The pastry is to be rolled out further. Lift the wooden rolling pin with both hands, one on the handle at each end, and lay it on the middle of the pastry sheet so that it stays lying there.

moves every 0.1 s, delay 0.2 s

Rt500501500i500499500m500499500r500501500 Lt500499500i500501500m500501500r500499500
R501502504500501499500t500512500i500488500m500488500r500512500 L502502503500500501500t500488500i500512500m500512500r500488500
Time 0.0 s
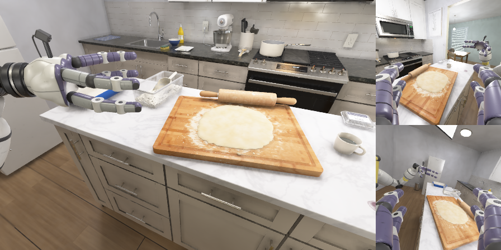C536 R609538313416507554550472582201t529383735i529616735m471616735r471384735e692642227 L462546373596507526526501403202t529617735i529383734m471383734r471617734e338636298

R501504511499501497500 L506504507501499503500i500512500m500512500r500488500
R502508522499502494500t500510499i500489499m500489499r500511499 L512506515503497507500t500490500i500511500m500511500r500489500
R504512533499504490500t500506499i500490499m500490499r500510499 L518509523504496510500t500494500i500511500m500511500r500489500
R506516544498505487500t500505500i500489500m500489500r500511500 L523511530505496513500t500495500i500511500m500511500r500489500
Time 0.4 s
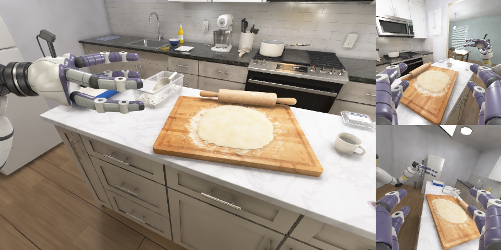C536 R609540318417511555550471582182t529396735i529604735m471604735r471396735e695638227 L465548376596511527527504404184t529605735i529396735m471396735r471604735e338633301

R507517550497506485500t500506500i500488500m500488500r500512500 L527512534505495514500t500494500i500511500m500511500r500489500
R507516553497507485500t500508500i500488500m500488500r500513500 L528512536506494516500t500493500i500511500m500511500r500489500
R507514552498508485500t500508500i500488500m500488500r500512500 L528512536506494516500t500492500i500511500m500511500r500489500
R506512546499507487500t500508500i500488500m500488500r500512500 L524509531505495514500t500492500i500511500m500511500r500489500
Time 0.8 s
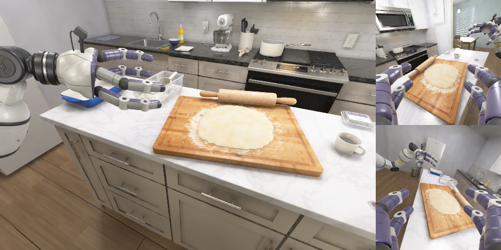C536 R611547335423528557548465581163t529402734i529591735m471591735r471408735e703625228 L474553388591525532529515406165t529598735i529407735m471407735r471593735e341625310

R505509534500506490500t500508500i500488500m500488500r500512500 L518507523504496511500t500492500i500511500m500511500r500489500e517480522
R504506526500505492500t500509500i500488500m500488500r500512500 L513504517503497508500t500491500i500511500m500511500r500489500
R502504523500504494500t500510500i500488500m500488500r500512500 L513504515503497507500t500491500i500512500m500512500r500488500
R502504523500504494500t500510500i500488500m500488500r500512500e509455492 L513504515502497507500t500491500i500512500m500512500r500488500
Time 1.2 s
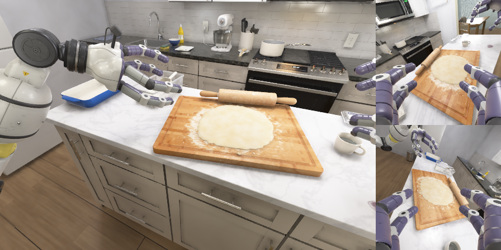C536 R614553354434544561545459579134t529415734i529575734m471575734r471426734e715594227 L484557401583540538529527408138t529586735i529423735m471423735r471577735e350612324

R503504519501503495500t500510500i500488500m500488500r500512500 L511503512502498506500t500491500i500512500m500512500r500488500
R503502515501503496500t500510500i500488500m500488500r500512500 L508501509502498504500t500490500i500512500m500512500r500488500
R501503514500502497500t500510500i500488500m500488500r500512500 L507503509502498504500t500490500i500512500m500512500r500488500
R501503515500502497500t500512500i500488500m500488500r500512500e496508521 L507503510501499504500t500490500i500512500m500512500r500488500
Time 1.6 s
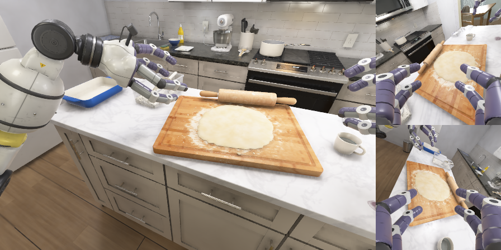C536 R616555362439550562544456578107t529428734i529560734m471560734r471440734e717581228 L488559407579546541528532410111t529574735i529437735m471437735r471563735e354607329

R501502514500502497500t500512500i500489500m500489500r500511500e494512525 L508502508501499504500t500489500i500512500m500512500r500488500
R501502514500502496500t500512500i500495500m500495500r500505500e494513525 L508502508501499504500t500488500i500505500m500505500r500495500
R501504513499501496500t500512500i500496500m500496500r500504500e492512528 L507503509502499504500t500488500i500505500m500505500r500495500
R501504514499501496500t500512500e491512529 L507502510502499504500t500488500i500504500m500504500r500496500
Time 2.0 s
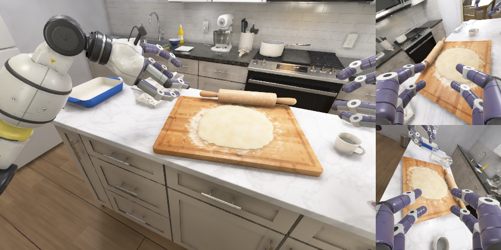C536 R616556368443553563543454578080t529442734i529548735m471548735r471453735e714586238 L491561411575550543527535411084t529560735i529450735m471450735r471550735e358603332

R502505523499502493500t500504499i500490498m500490498r500510498e486513542 L513504515502499507500t500498499i500504499m500504499r500496499
R503507533498503490500t500503500i500499500m500499500r500501500e482507552 L519506521502499510500t500491497i500517496m500517496r500483496
R503510542497503488500t500506499i500492499m500492499r500508499 L523508527503499512500t500496499i500504499m500504499r500496499
R503511547496503486500t500514498i500485497m500485497r500515497 L526509531503498514500t500487498i500514497m500514497r500486497
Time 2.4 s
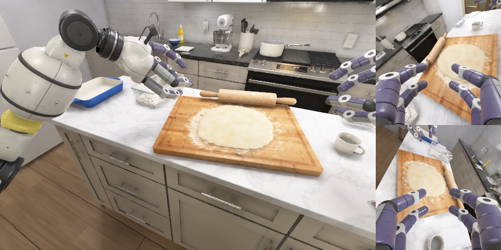C536 R617558376448558563541452578065t529452734i529542734m471542734r471458734e711590249 L495562416571555544525539411072t529552734i529454734m471454734r471546734e362600335

R504512552496504484500t500501501i500503501m500503501r500496501 L529509534504498516500t500499502i500492502m500492502r500508502
R505514556496504484500t500496501 L531512537504498517500i500492502m500492502r500508502
R505515555496504484500 L530513536504498517500e547468516
R505514554496504483500 L530512535504499517500e551468514
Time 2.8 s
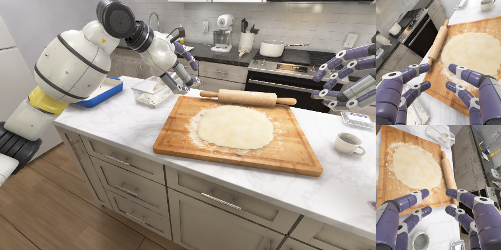C536 R620565399464573558532451581058t529457734i529541734m471541734r471459734e697586279 L507568432555569546514547413060t529544734i529459734m471459734r471541734e381582345

R505517555496504483500m500502500r500499500e470478543 L530515536503499517500
R505521555496504483500e472478536 L528519537503499517500
R505521553497505484500e469479536 L527519536503499517500
R505524550497505484500e468484533 L524522534504499516500
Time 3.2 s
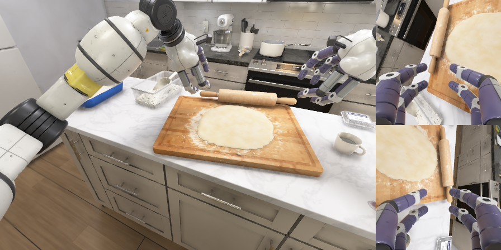C536 R623573421483584552522452585065t529454734i529545735m471546735r471454735e684577299 L519576447537580546500550413065t529545735i529455735m471455735r471545735e404568350

R505528547497505485500 L522526532503499516500
R504529540498505488500 L517527528503499515500
R503528531499504490500 L513524522503500513500
R503522520500503493500 L508519515504500509500
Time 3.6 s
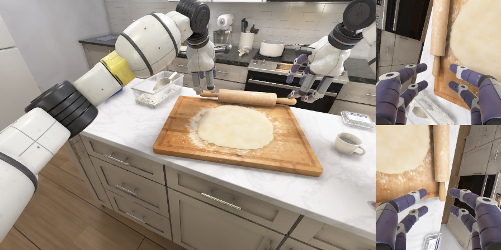C536 R625585440501590544518456588065t529454734i529545735m471546735r471454735e669571313 L527586460518587545487548413065t529545735i529455735m471455735r471545735e430557349

R502515511502502496500 L503512509503499505500
R501507504502502498500 L501505504503499502500
R502502501502501499500
hold
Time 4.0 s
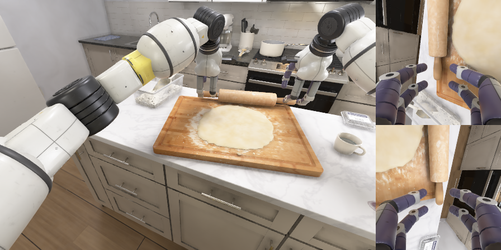C536 R626592446508590543518457588065t529454734i529545735m471546735r471454735e664572316 L528592465510588547483548414065t529545735i529455735m471455735r471545735e440555347

hold
R500503502 L501503503
R500506505i500499500m500499500r500501500 L501505505t500498500i500501500m500501500r500499500
R500513508t500503500i500494499m500494499r500506499 L501511508t500499500
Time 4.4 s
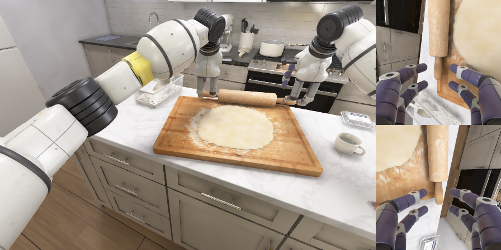C536 R627592447509589544518455588065t529454734i529545735m471546735r471454735e665572316 L528592465510587548483549415065t529545735i529455735m471455735r471545735e439555348

R501518510t500504500i500496500m500495500r500505500 L501517510t500496500i500505500m500505500r500495500
R501521511t500501500m500497500r500503500 L502520510500500500500t500493498i500509498m500509498r500491498
R502521510501499500500t500508498i500488497m500488497r500512497 L502520510t500495500i500504500m500504500r500496500
R502518508t500504500i500496500m500496500r500504500 L502518509t500499500i500501500m500501500r500499500
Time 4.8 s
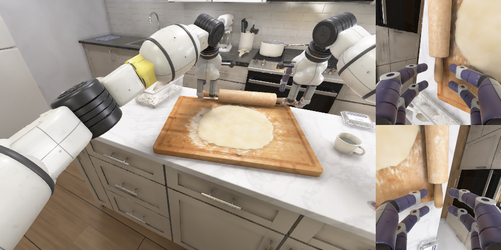C536 R627597450508590543518456588058t529458734i529541734m471541734r471459734e663574317 L529598469510587547483548414060t529542735i529457735m471457735r471543735e441556347

R501514507i500496501m500496501r500504501 L502516508t500494499i500509498m500509498r500491498
R500510506t500502502i500499502m500499502r500501502 L502512506t500496500i500504500m500504500r500496500
R500508504t500509500i500492500m500492500r500508500 L501507503t500490501i500509501m500509501r500491501
R501504502t500512500i500487500m500487500r500513500e502499499 L500504502t500490501i500508502m500508502r500492502
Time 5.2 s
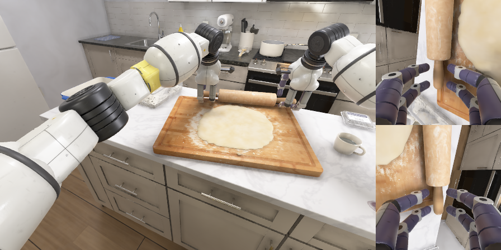C536 R627605454508590544517456588048t529462734i529535735m471536735r471464735e662578317 L530605473510588547483548414043t529535734i529466733m471466733r471534733e446559346

R500502501t500512500i500488500m500488500r500512500 Lt500489501i500510501m500510501r500490501
R500500500t500502500i500497499m500497499r500503499 L500501501t500494500i500505500m500505500r500495500
Rt500506497i500489495m500487494r500514494 Lt500495500i500506500m500500499r500499500
R500501500t500515492i500475488m500473487r500527487 Lt500492497i500510497m500512496r500488496
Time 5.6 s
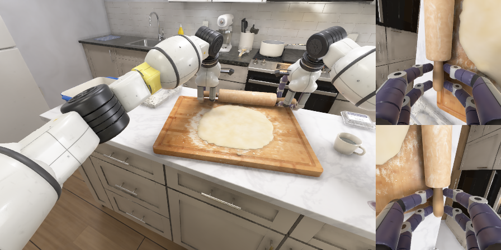C536 R628606454508589544517455588024t529474735i529524735m471527736r471472736e663578317 L530606473510587548483549414025t529524735i529474735m471472735r471527735e446559346

Rt500523489i500466483m500464483r500537482 Lt500483493i500523491m500526490r500474490
Rt500520491i500468485r500537483 Lt500477489i500533485m500536485r500464484
R499496499 L500496499t500475488i500536483m500539483r500462482
R499491497m500466485 L499492497t500475488i500536482m500539482r500462482
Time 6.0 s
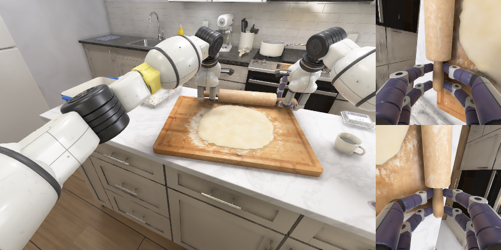C536 R628607454508589544517455588019t529477732i529522732m471525733r471474733e662578317 L530607473510587548483549414020t529522734i529477734m471474734r471525734e446559346

R497484494 L498484494
R495477490 L496477490
R493474487 L494474487e487496503
R492474484 L492474483e482497504
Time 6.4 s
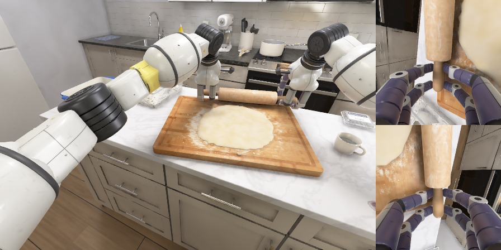C536 R627602452508589544517455588019t529477732i529522732m471525733r471474734e663576317 L529602471509587548483549415019t529522734i529477734m471474734r471525734e443558347

R492480484 L492479483
R493485487 L493484487
R496493492 L496493492
R499497497 L499498497
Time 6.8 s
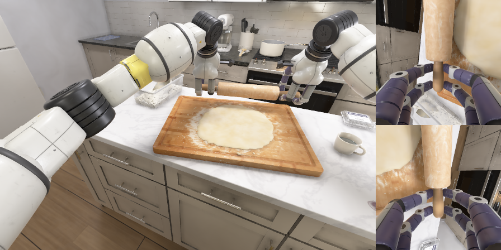C536 R624594447508589545517454587019t529477732i529522732m471525733r471474734e665574316 L526594466509587549483550415019t529522734i529477734m471474734r471525734e436557348

hold
hold
hold
hold
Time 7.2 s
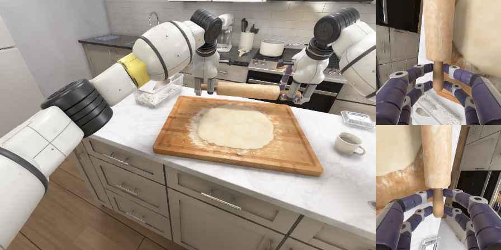C536 R623593445508589544517455588019t529477732i529522732m471525733r471474734e665573316 L525593464509587548483549414019t529522734i529477734m471474734r471525734e435557348

R495497491499500500500 L496497491
R490495481 L491494481499500500500
R483492468499500500500 L483492468498500500500
R479492458498500500500e511500492 L479493459497500500500
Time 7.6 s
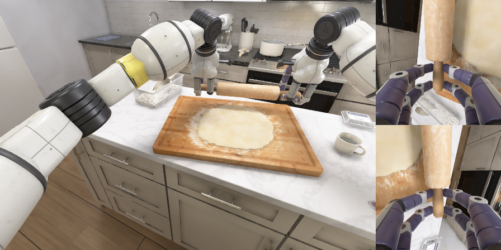C536 R621592442508590544517456588019t529477732i529522732m471525733r471474734e666574315 L523592460509587548483549414019t529521734i529477734m471474734r471525734e430558349

R476495454496499500500e514494489 L476496453496500500500
R475498452e519480486 L476499452495500500500e463514502
R476503452495500501500e519478485 L476502453494500500500e468515500
R477510452494500501500e515487487 L477511453494500501500i500535484m500538484
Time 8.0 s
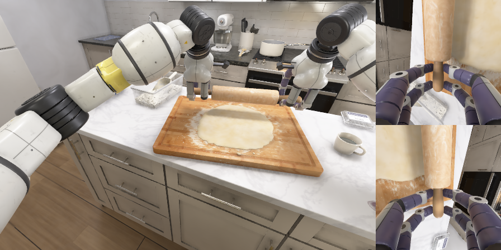C536 R612591424509590544517456588019t529477732i529522732m471525733r471474734e673572309 L514591442509587548483549414019t529522734i529477734m471474734r471525734e411564350

R481517462494499502500e510497491 L481516462494500501500t500476489i500534484m500536484r500463483
R485523469e506505494 L485522469494500501500i500533485m500536485r500464484
R491526481494500501500e502510498 L492525482
R496520493e501505499 L497518494496499501500
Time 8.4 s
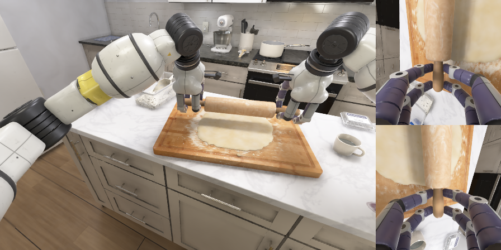C536 R604598407508591541517459589019t529477732i529522732m471525733r471474734e680571304 L506598425509589544483545413019t529522734i529477734m471474734r471525734e399573350

R498514497 L499515497t500477490i500532486m500535486r500465485
R500507499 L500509499498500500500t500483493i500524490m500527490r500474489
R499505499 L500506500t500494498i500509497m500509497r500491497
R499503499 L500503499t500501500i500501500m500501500r500499500
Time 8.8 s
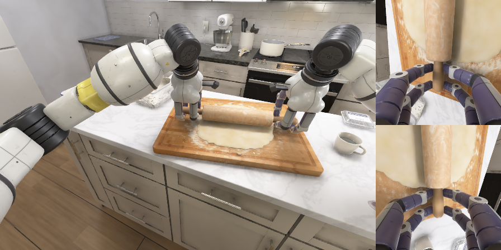C536 R603604404507592537518462591019t529477732i529522732m471525733r471474734e680573303 L505604423508590542482543411019t529522734i529477734m471474734r471525734e397575349

R500501500t500518492i500470486r500536484 Lt500499500m500501500r500499500
L500501499t500499500i500501500m500501500
hold
Lt500498499i500502499m500502499
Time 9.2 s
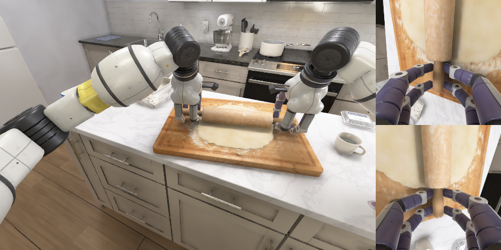C536 R603605405507593537518462591019t529477732i529522732m471525733r471474733e680573303 L505605423508591541483542411023t529524735i529475735m471472735r471527735e398576349

R500501500t500514495i500477491m500474490r500527489 L500500500t500505499i500496499m500497499r500503499
R500500500t500505498i500492497m500491497r500510497 L500499500t500514499i500488499m500489499r500511499
R500499500t500499500i500501500m500501500r500499500 L500498500t500515499i500486499m500487499r500513499
R500498500t500497500i500503500m500503500r500497500 L500497500t500508500i500491500m500493500r500508500
R500497499t500500499i500500499m500500499r500500499 L500497500t500505501i500493501m500496501r500505501
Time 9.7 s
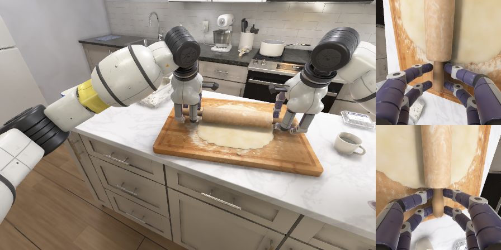C536 R603605404507593537518462591022t529476733i529523733m471526733r471473734e680573303 L505605423508591541483542411044t529536734i529466734m471464734r471535734e398576349

R499493498t500499500i500501500m500501500r500499500 L499494498i500497501e497493500
R499487496t500494500i500508500m500506500r500494500 L499488495t500506500i500493500m500495500r500505500e495486500
R498477492t500481501i500521501m500518501r500483500e505477497 L498477491i500495500e494477500
R498469489t500489501i500512501m500509501r500492500e505471497 L498470488t500505500i500495500m500495500r500505500e493466500
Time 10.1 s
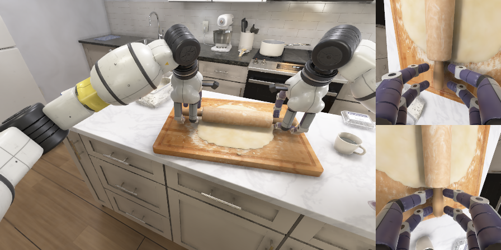C536 R603603404507593537518462591026t529473732i529525733m471528733r471470734e680573303 L505603423508591541483542411054t529540735i529460734m471460735r471540735e397575349

R498461487500500500500t500485502i500516502m500515501r500486501e501474499 L497463486t500505500i500495500m500494500r500506500e490454498
R497458487t500493501i500508501m500507500r500494500e497478502 L497458486t500506500i500494500m500493500r500507500e493451497
R498457487t500489501i500511501m500511501r500489501e495478503 L496456486t500506500i500493500m500493500r500507500e493452495
R498456488t500496500i500506500m500505500r500495500e494476504 L497456487t500505500i500494500m500495500r500506500e497455494
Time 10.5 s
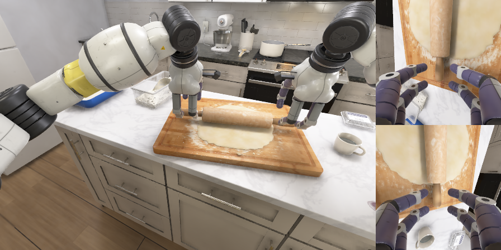C536 R602588399507592538518461591065t529454734i529545734m471545734r471454735e681561303 L504588417508590543483543411070t529548734i529453734m471452734r471548735e393556348

R498457490t500492500i500509500m500509500r500491500e496466500 L497456489t500506500i500493500m500494500r500506500e500463494
R498461492t500495500i500506500m500506500r500495500e498458495 L498460491t500506500i500494500m500494500r500506500e501467494
R499470495t500491500i500509500m500509500r500491500e500461492 L499470494t500507500i500492500m500492500r500507500e501474495
R499479496e502471491 L499480497
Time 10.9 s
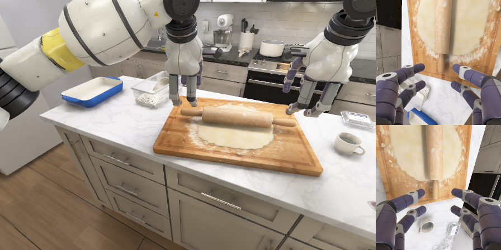C536 R601570394507592538518462591083t529446734i529554734m471554735r471446735e680548302 L503570412508591542483542411085t529555734i529445734m471445734r471555735e392540346

R500491498e501483494 L500492499
L500498500i500499500
Lr500501500
hold
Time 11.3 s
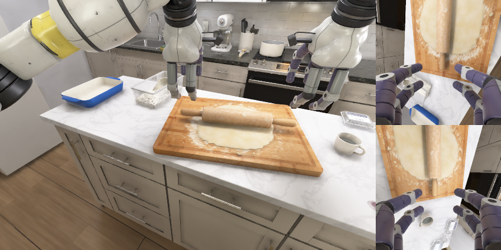C536 R601564393508593537518462591094t529440734i529560735m471560735r471440735e680540300 L503565411508591541483542411094t529560734i529440734m471440734r471559734e392535345

hold
hold
hold
hold
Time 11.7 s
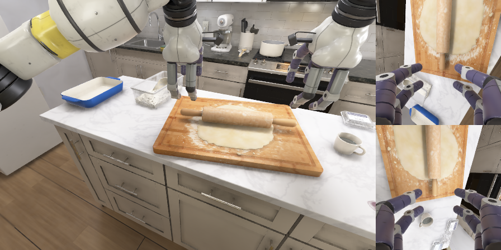C536 R601564393507593537518462591094t529440734i529560735m471560735r471440735e680539300 L503565411508591541483542411095t529560734i529440734m471440734r471560734e392536345

hold
hold
hold
hold
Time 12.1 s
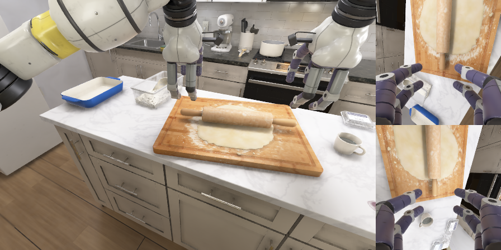C536 R601564393507593537518462591094t529440734i529560735m471560735r471440735e680540300 L503565411508591541483542411095t529560734i529440734m471440734r471560734e392536345

hold
hold
hold
hold
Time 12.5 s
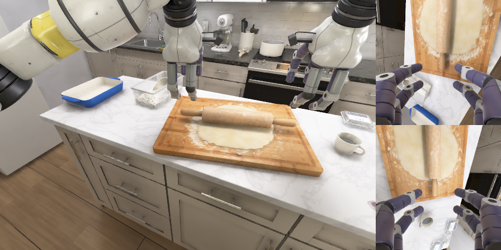C536 R601564393507593537518462591094t529440734i529560735m471560735r471440735e680540300 L503565411508591541483542411095t529560734i529440734m471440734r471560734e392536345

done
